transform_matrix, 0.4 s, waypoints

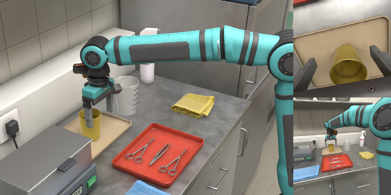R 690 225 98, 1 0 -100, 0 100 0, 100. Camera -27 1155 829, 44 -75 -49, -86 -51 1
matrix: -1.000 0.001 0.007 0.690 0.001 1.000 0.000 0.225 -0.007 0.000 -1.000 0.098; gripper: 0.100

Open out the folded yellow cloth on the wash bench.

matrix: -1.000 0.000 0.003 0.611 0.000 1.000 -0.001 0.129 -0.003 -0.001 -1.000 0.135
